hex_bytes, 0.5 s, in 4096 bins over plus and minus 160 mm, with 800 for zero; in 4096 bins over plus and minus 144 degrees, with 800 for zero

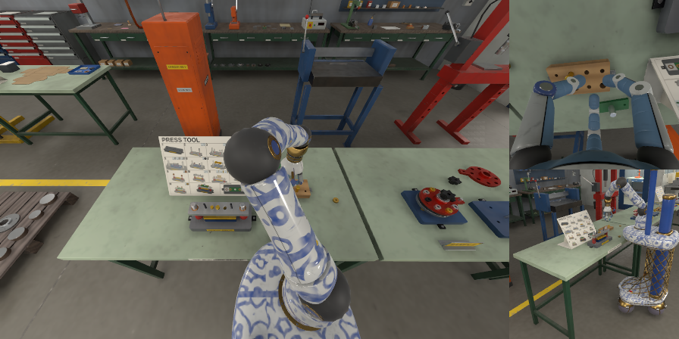R 147 609 446, -1 100 -1, -81 -1 59, 31, tips 0 -23 146, 20 12 147, -20 12 147. Base. Head 0 50. Camera 1603, 0 76 65, 100 0 0

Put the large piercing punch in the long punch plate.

548637A078007FA85AC84800800800800800800800800800800800800800800
